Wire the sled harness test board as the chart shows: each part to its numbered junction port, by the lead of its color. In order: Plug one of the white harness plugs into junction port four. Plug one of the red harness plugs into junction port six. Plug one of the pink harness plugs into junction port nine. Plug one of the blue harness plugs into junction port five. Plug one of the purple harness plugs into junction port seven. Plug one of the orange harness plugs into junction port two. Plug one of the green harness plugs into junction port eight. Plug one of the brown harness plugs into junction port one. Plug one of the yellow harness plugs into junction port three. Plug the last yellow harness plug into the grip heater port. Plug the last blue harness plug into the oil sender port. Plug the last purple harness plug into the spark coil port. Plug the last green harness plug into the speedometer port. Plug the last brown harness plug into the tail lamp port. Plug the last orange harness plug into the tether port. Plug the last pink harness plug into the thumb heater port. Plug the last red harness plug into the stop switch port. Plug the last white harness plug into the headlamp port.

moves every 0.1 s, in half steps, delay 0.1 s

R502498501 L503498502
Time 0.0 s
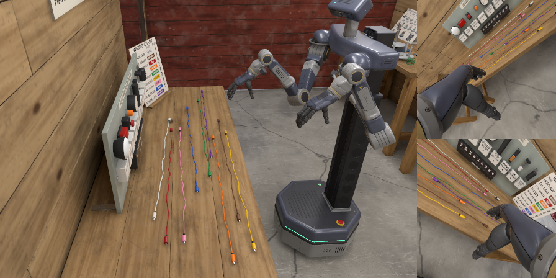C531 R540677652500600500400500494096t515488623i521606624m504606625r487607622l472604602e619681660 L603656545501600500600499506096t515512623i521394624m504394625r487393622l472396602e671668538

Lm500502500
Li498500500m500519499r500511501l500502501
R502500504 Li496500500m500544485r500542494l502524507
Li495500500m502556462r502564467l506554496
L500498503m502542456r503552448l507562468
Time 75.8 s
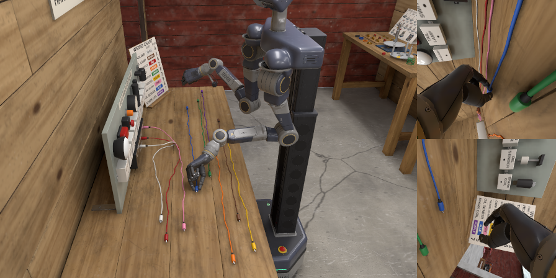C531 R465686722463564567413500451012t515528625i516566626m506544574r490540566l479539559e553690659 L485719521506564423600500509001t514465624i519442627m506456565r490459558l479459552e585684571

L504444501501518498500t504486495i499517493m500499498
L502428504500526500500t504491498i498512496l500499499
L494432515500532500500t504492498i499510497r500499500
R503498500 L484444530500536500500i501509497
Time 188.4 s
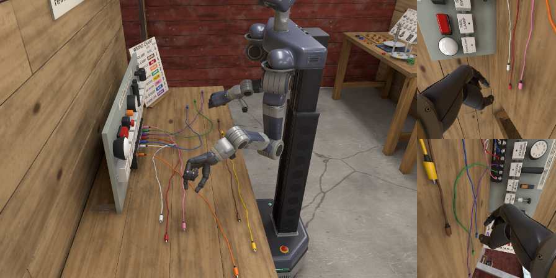C531 R504698669465564568411500455013t515527624i515567626m507543574r490541566l478539560e621651641 L483686480472565429593500463013t515473624i515433625m507456574r490460566l479461560e564690552

R499500509 B498505500
R498498510 B498506500
R492498514 B497508500
R491500516 B496509500
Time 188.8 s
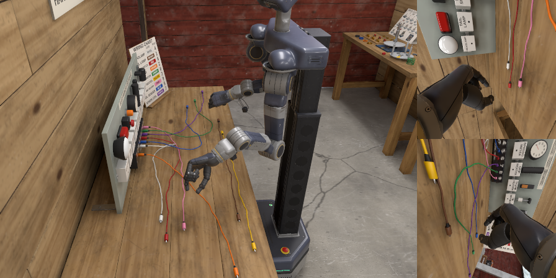C531 R505698669465564568411500455013t515527624i515567626m507543574r490541566l478539560e621654643 L484686477472565429593500463013t515473624i515433625m507456574r490460566l479461560e566690549

R492500519 B496510500
R492500521 B496511500
R491498523 B495512500
R488500524 B494512500
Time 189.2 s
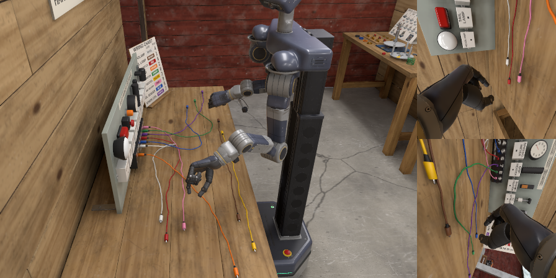C531 R505698669465564568411500455013t515527624i515567626m507543574r490541566l478539560e622658644 L486686472472565429593500463013t515473624i515433625m507456574r490460566l479461560e568690544

R487498525 B494513500
R489500526 B494514500
R489500526 B494515500
R488500528 B494515500
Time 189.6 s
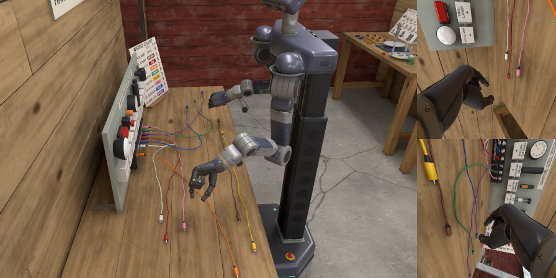C531 R505699668465564568411500455013t515527624i515567626m507543574r490541566l478539560e622662645 L489686466472565429593500463013t515473624i515433625m507456574r490460566l479461560e571690538

R486498527 B494515500
R486498527 B494515500
R488500528 B494515500
R488500528 B494514500
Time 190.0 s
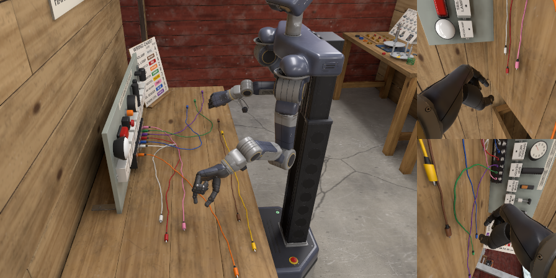C531 R505699668465564568411500455013t515527624i515567626m507543574r490541566l478539560e622666645 L492686460472565429593500463013t515473624i515433625m507456574r490460566l479461560e574690532

R488498528 B494514500
R489500526 B494514500
R490500525 B495513500
R489498522 B495512500
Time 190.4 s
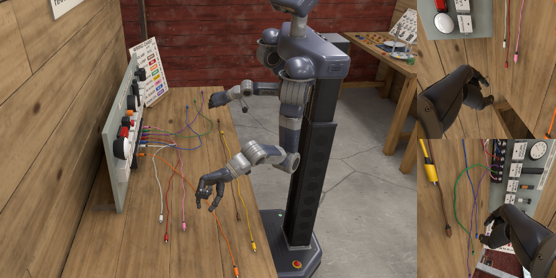C531 R505698668465564568411500455013t515527624i515567626m507543574r490541566l478539560e622668644 L495686454472565429593500463013t515473624i515433625m507456574r490460566l479461560e577690526

R491500520 B495511500
R492500519 B496510500
R493500517 B497509500
R494500515 B497508500
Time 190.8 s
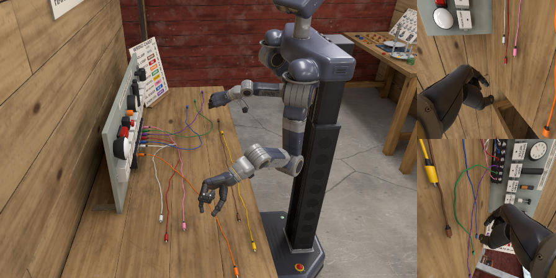C531 R505698667465564568411500455013t515527624i515567626m507543574r490541566l478539560e622669642 L498686449472565429593500463013t515473624i515433625m507456574r490460566l479461560e579690521

R495500514 B497506500
R498498510 B498505500
R499500509 B498504500
hold
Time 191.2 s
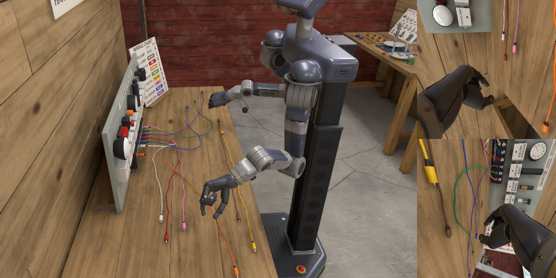C531 R505698667465564568411500455013t515527624i515567626m507543574r490541566l478539560e622670642 L499686447472565429593500463013t515473624i515433625m507456574r490460566l479461560e580690519

hold
hold
R503504502500502500500
R509518504500514500500
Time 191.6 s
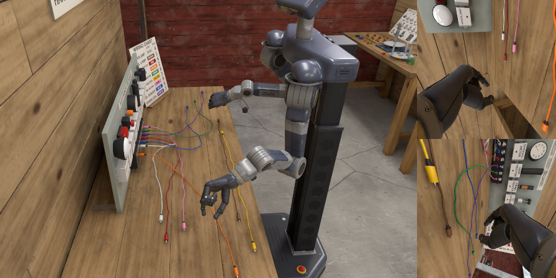C531 R505699668466564568411500455013t515527624i515567626m507543574r490541566l478539560e622670641 L499686447472564429593500463013t515473624i515433625m507456574r490460566l479461560e580690519

R517534507500528500500
R519538508500534500500
R517540507500534500500
R516540509500532500500
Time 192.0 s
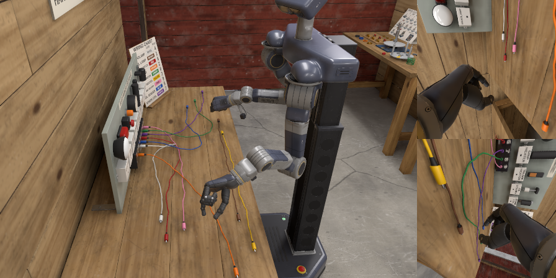C531 R509707669483564575403500477013t515527624i515567626m507543574r490541566l478539560e619674625 L499686447472565429593500463013t515473624i515433625m507456574r490460566l479461560e580690519

R516534509500528500500
R510520507500518500500
R505508503500508500500
R504504501
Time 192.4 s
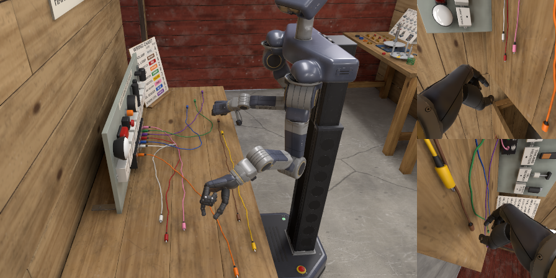C531 R511712671494564577400500492013t515527624i515567626m507543574r490541566l478539560e616676618 L499686447472565429593500463013t515473624i515433625m507456574r490460566l479461560e580690519

hold
R502500501
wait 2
R503514500500502500500
R502528497
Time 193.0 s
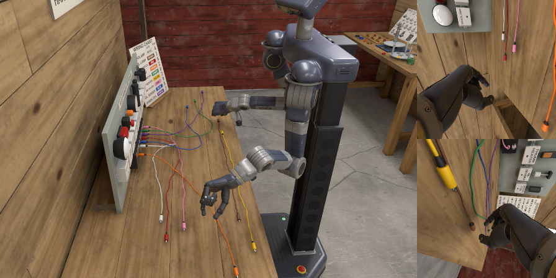C531 R512713671494564577400500492013t515527624i515567626m507543574r490541566l478539560e616676618 L499686447472565429593500463013t515473624i515433625m507456574r490460566l479461560e580690519

R501530498500502500500
R501526498
R502522501
R502516501
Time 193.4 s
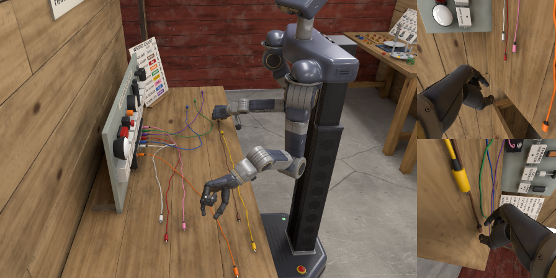C531 R512719670495564577400500493013t515527624i515567626m507543574r490541566l478539560e615676616 L499686447472565429593500463013t515473624i515433625m507456574r490460566l479461560e580690519

R503508500
hold
hold
Rt500504500i500494500
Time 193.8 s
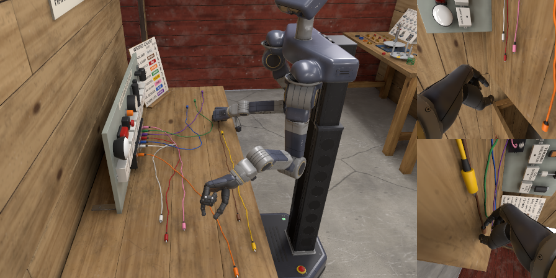C531 R512721670495564577400500493013t515527624i515567626m507543574r490541566l478539560e615676616 L499686447472565429593500463013t515473624i515433625m507456574r490460566l479461560e580690519

Rt500505500
Ri500493499
Rt500504500i501492499
Rt500504500
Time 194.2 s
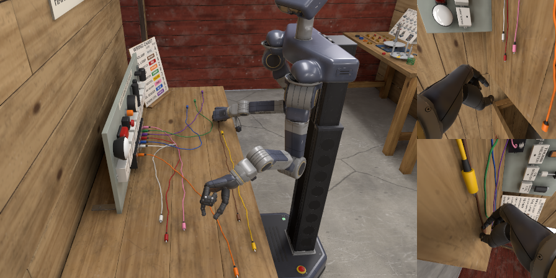C531 R512721670495564577400500493005t515532624i516560626m507543574r490541566l478539560e615676616 L499686447472565429593500463013t515473624i515433625m507456574r490460566l479461560e580690519

Rt500504500
Rt501503499i501496499
Rt501509497i502490497m500500498r500500498l501501498
Rt501511496i502488495m500500497r500500497
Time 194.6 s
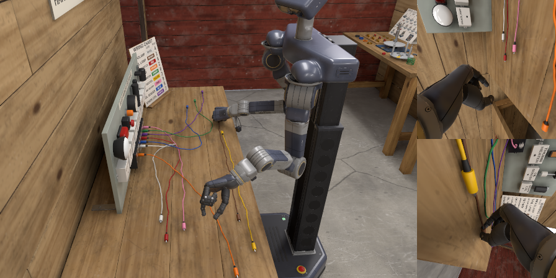C531 R512721670495564577400500493003t515533624i516559626m507543573r490541566l478539559e615676616 L499686447472565429593500463013t515473624i515433625m507456574r490460566l479461560e580690519

Rt501512496i502487495m500500497l501501497
Rt501513495i502486494m500500497r500500497
Rt501508497i502491497m500500497r500500497l500500498
Rt500506499i501494498m500500497l500500498
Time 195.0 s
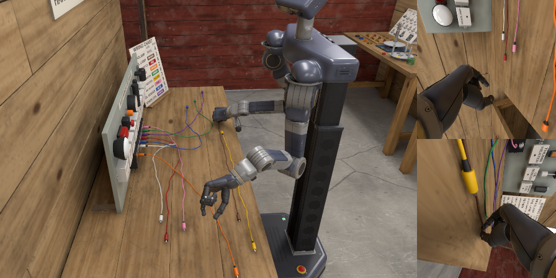C531 R512721670495564577400500493002t515534624i516558625m507543570r490541562l479540556e615676616 L499686447472565429593500463013t515473624i515433625m507456574r490460566l479461560e580690519

Rm500500497r500500497l500500498
Rt501507498i501493498m500500497l500501498
Rt501507498i501494498m500500497r500501497l500501498
Rl500501498
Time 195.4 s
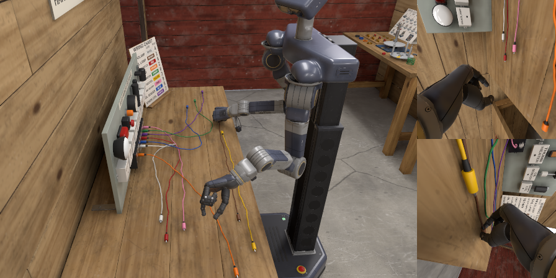C531 R512721670495564577400500493002t515533624i516558625m507544566r490541559l478541554e615676616 L499686447472565429593500463013t515473624i515433625m507456574r490460566l479461560e580690519

R500492503m500501498
R502474501500496500500r500501499l500500499
R501450498499488502500
R500428497499482502500
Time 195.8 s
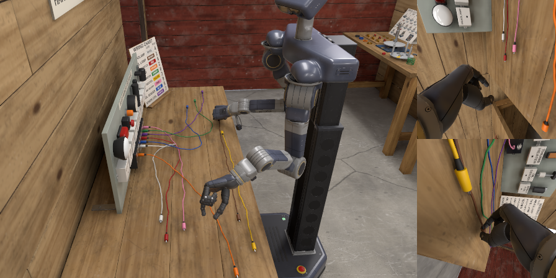C531 R512715670492564576401500489003t515533624i516558625m507545564r490542557l478541552e617675618 L499686447472565429593500463013t515473624i515433625m507456574r490460566l479461560e580690519

R493426485500476500500
R479440463500470500500
R464460443500468500500
R451476427500470500500
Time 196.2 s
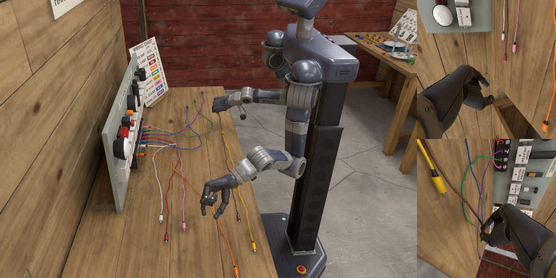C531 R507702662475564572405500468003t515533624i516558625m507545564r490542557l478541552e620674628 L499686447472564429593500463013t515473624i515433625m507456574r490460566l479461560e580690519

R444486416500470500500
R443490414500470500500
R445492415500468500500
R445492415500468500500
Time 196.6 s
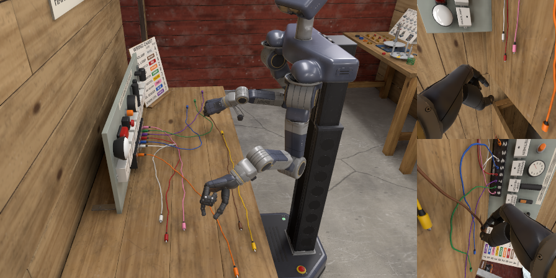C531 R493700643459564565415500447003t515533624i516558625m507545564r490542557l478541552e610680633 L499686447472565429593500463013t515473624i515433625m507456574r490460566l479461560e580690519

R443492414499470502500t501508498i501492498r499501499
R445490412499468502500t501507498i501494498
R443492414500468500500i501493498
R445494415498470499500t501509497i501491497m500500499l500501499
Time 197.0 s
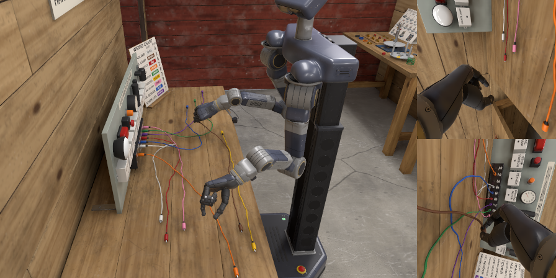C531 R479698623445564554430501428003t515533624i516558625m507545564r489543557l478541552e595686633 L499686447472565429593500463013t515473624i515433625m507456574r490460566l479461560e580690519

R445496415497468500500t502511497i502490497r500500499
R444498416499468502500t502512496i502488496
R444500416499468502500t502514496i502487495
R442502415500468500500t502515495i502485494
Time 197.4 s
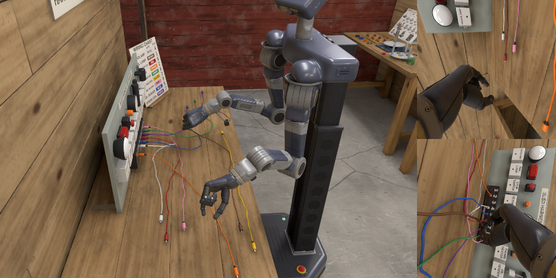C531 R466698604434564539449500414002t515534624i516557625m507545563r490543556l478542551e580690628 L499686447472565429593500463013t515473624i515433625m507456574r490460566l479461560e580690519

R442502415500468500500
R444502416499468502500
R444504416497470500500
R443502418498470499500
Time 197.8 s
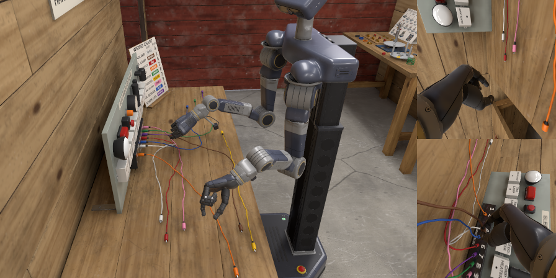C531 R452699584427564522471500404002t515534624i516557625m507545563r490543556l478542551e563689621 L499686447472565429593500463013t515473624i515433625m507456574r490460566l479461560e580690519

R442502420500468500500
R441504424499468502500
R441510434497470500500
R441514451497472500500
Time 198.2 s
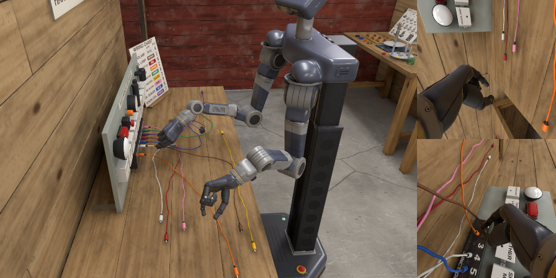C531 R439700566424565504495500400002t515534624i516557625m507545563r490543556l478542551e546684615 L499686447472565429593500463013t515473624i515433625m507456574r490460566l479461560e580690519

R447514468500478500500
R457514482500486500500
R473510490499492502500
R488504496
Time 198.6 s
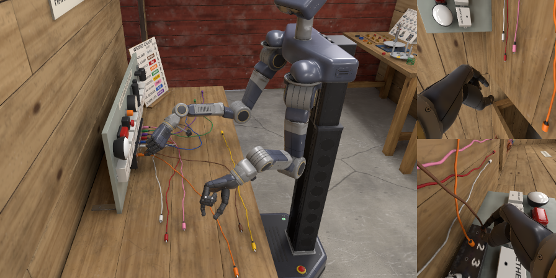C531 R429703560424564495507500400002t515534624i516557625m507545563r490543556l478542551e535678613 L499686447472565429593500463013t515473624i515433625m507456574r490460566l479461560e580690519

R497500500t502513496i502488496
Rt501508498i501493498m500501499
Rt501506498i501495498
R500500503i501494498m499500500
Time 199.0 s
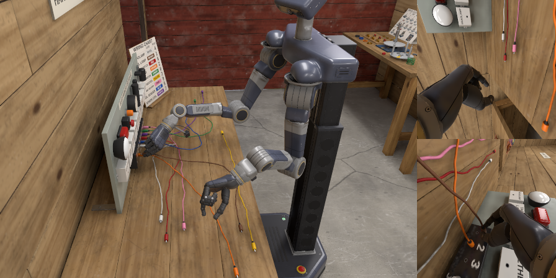C531 R428703559423564495507500400003t515533624i516558625m507545563r490543556l478542551e534678613 L499686447472565429593500463013t515473624i515433625m507456574r490460566l479461560e580690519

Rr500500501
Rm500499501
hold
hold
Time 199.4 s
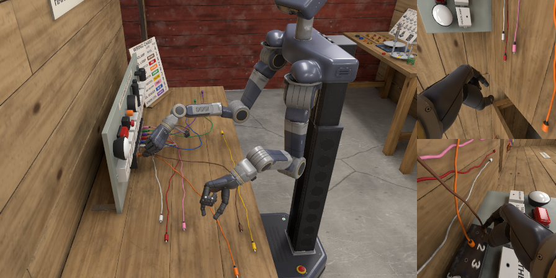C531 R428704559423564495507500400003t515533624i516558625m507545563r490543557l478542551e534678613 L499686447472565429593500463013t515473624i515433625m507456574r490460566l479461560e580690519

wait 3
R500510500500500497500
R498520499
R496522499500502497500
R496522499500504497500
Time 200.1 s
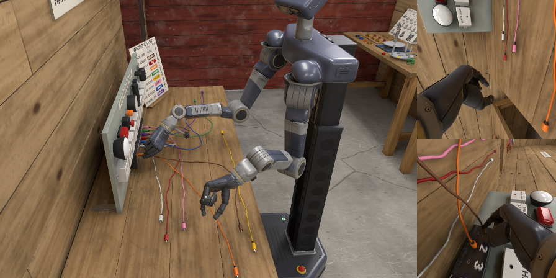C531 R427707559424565495507500400003t515533624i516558625m507545563r490543557l478542551e533677613 L499686447472565429593500463013t515473624i515433625m507456574r490460566l479461560e580690519

R494514501
R494506501
R494500501
R496498499
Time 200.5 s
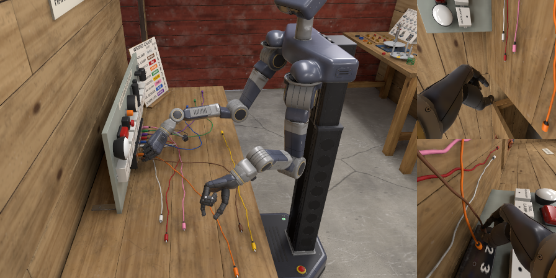C531 R426710559425566496505500400003t515533624i516558625m507545563r490543557l478542551e532676612 L499686447472565429593500463013t515473624i515433625m507456574r490460566l479461560e580690519

R496498502
R498500503
R496498502
R494496501
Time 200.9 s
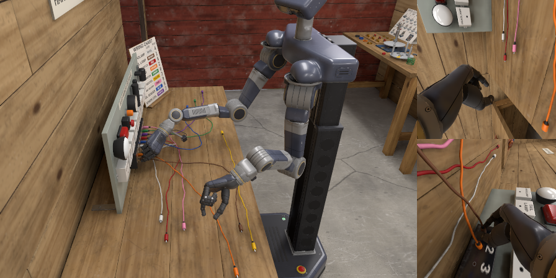C531 R424710559425566496505500400003t515533624i516558625m507545563r490543557l478542551e531675612 L499686447472565429593500463013t515473624i515433625m507456574r490460566l479461560e580690519

R493496503
R492496504500500500500t500508498i501492497
R492496504t500509498i502490497r500500499
R492498504t500511497i502489496
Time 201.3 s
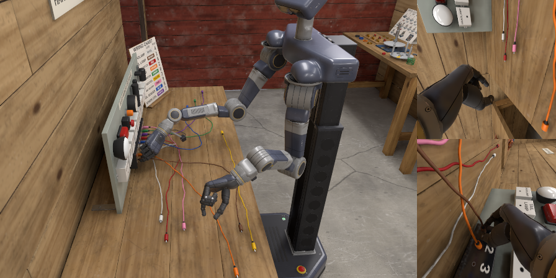C531 R423710559425567496506500400003t516533624i516558625m507545563r490543557l478542551e530674612 L499686447472565429593500463013t515473624i515433625m507456574r490460566l479461560e580690519

Rt500513496i502487495
Rt500514495i502486494m500501499
Rt500515495i502485495
Ri502486495
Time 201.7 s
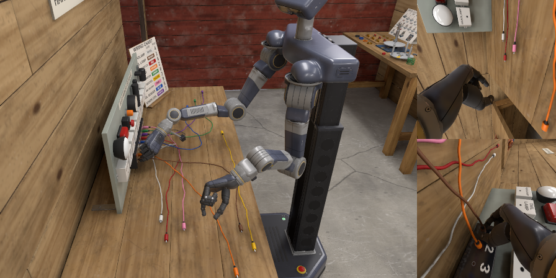C531 R423710559426567496506500400002t516534624i516557625m507545563r490543556l478542551e529674612 L499686447472565429593500463013t515473624i515433625m507456574r490460566l479461560e580690519

hold
hold
R499498502
R502498501t500511497i502489496
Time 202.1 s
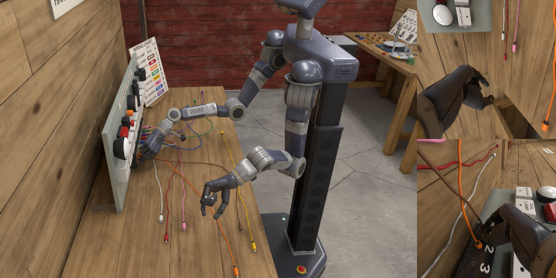C531 R423710559426567496506500400002t516534624i516557625m507545562r490543556l478542551e530674612 L499686447472565429593500463013t515473624i515433625m507456574r490460566l479461560e580690519

R502498501t500504499i501496499
Rt500499500i500501500
Rt500498500i499502500
Rt500498500i499503500
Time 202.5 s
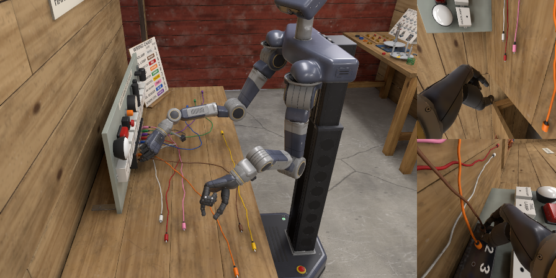C531 R423710559425566496505500400005t516532624i516558625m507545562r490543556l478542551e530675612 L499686447472565429593500463013t515473624i515433625m507456574r490460566l479461560e580690519

hold
hold
Ri500502500m500499504r500499502l501498502
Rt499500500i500502500m500500505r500498506l500499503
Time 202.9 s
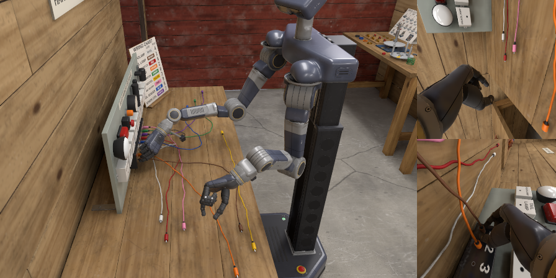C531 R423710559425566496505500400007t516531624i515561625m507545563r490543556l478542551e530674612 L499686447472565429593500463013t515473624i515433625m507456574r490460566l479461560e580690519

Ri500502500m500499505l501498506
Rm500497505r500499503l500499504
Rm499498505r500500502
Rr500500502l500500502
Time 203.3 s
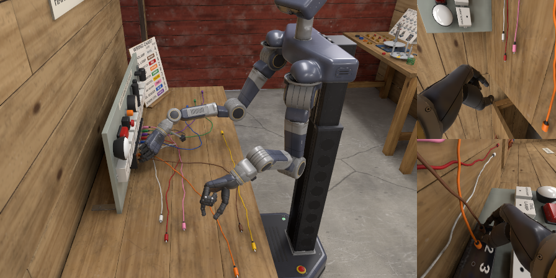C531 R423710559425566496505500400007t515531624i516563625m507543569r490540562l478540556e530674612 L499686447472565429593500463013t515473624i515433625m507456574r490460566l479461560e580690519

R503500502
R508502506500498503500m500500502r500500502
R510506507501496506500m500500502r500500502l501500501
R508504506r500500502l501500501
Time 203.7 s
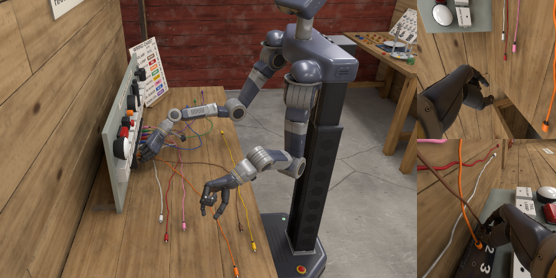C531 R424710559424565495506500400007t515531624i516563625m506542572r490540564l478540558e531676612 L499686447472565429593500463013t515473624i515433625m507456574r490460566l479461560e580690519

Rm500501501
R502498501499500502500m500501501l500499501
Rt500503500i500496500
Rt500504500i500495500
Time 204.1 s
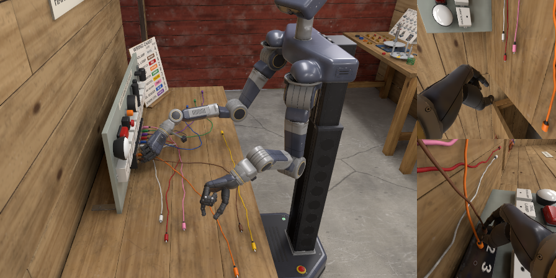C531 R424711559423564495507500400007t515531624i516563625m506543574r490540566l479539559e532676613 L499686447472565429593500463013t515473624i515433625m507456574r490460566l479461560e580690519

Rt500504500i500495500
Rt500504500i500498500
Rt500506498i501493497
Rt502519493i504480492m500500497r500500498l501501498
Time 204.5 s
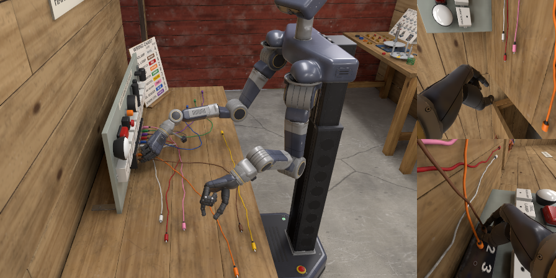C531 R424711559423564495507500400003t515534625i515560626m506543574r490540566l478539560e532676612 L499686447472565429593500463013t515473624i515433625m507456574r490460566l479461560e580690519

Rt503530486i506469484r500500497
Rt504532484i506468483m500500497l501501497
Ri505468483m500500497r500500497
R502498501m500500497r500500497l501500498
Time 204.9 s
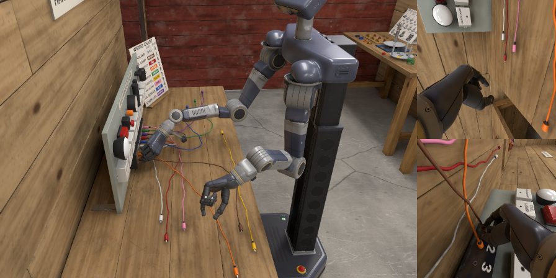C531 R424711559423564495507500400000t515536624i517558625m506544571r490540563l479540557e532676613 L499686447472565429593500463013t515473624i515433625m507456574r490460566l479461560e580690519

R499498502m500500497l500500498
R493496503m500500497r500500497l500500498
R489496505
R487494505m500500497r500501497l500501498
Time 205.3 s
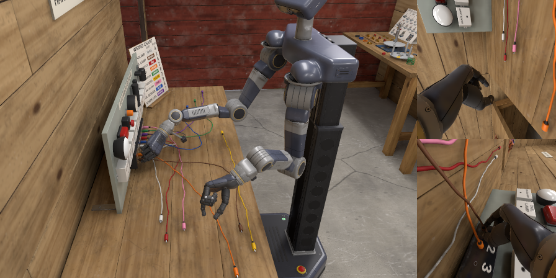C531 R424711559424564494507500400000t515536623i516558625m506544567r490540560l479540555e531675612 L499686447472565429593500463013t515473624i515433625m507456574r490460566l479461560e580690519

R481494506
R477492508m500500497r500501498l500501498
R476492510
R474492509
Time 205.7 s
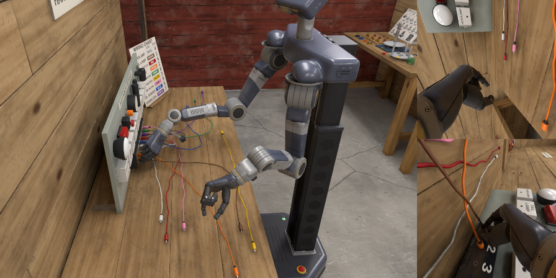C531 R423711559424565494508500400000t516537623i516558625m506544564r490541557l478541552e529674612 L499686447472565429593500463013t515473624i515433625m507456574r490460566l479461560e580690519

R474492509m500501499r500501499l500501499
hold
hold
hold
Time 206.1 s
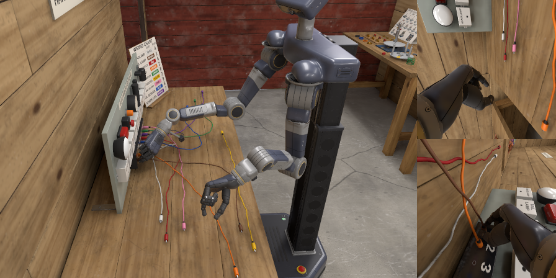C531 R422710559424565494508500400000t517537623i516559625m506545563r490542556l478542551e528673612 L499686447472565429593500463013t515473624i515433625m507456574r490460566l479461560e580690519

R493498507
R502498501t502523490i504474488r500501499
R502498501t501508497i501491497r500501500
Rt501500500i500501500r500499500
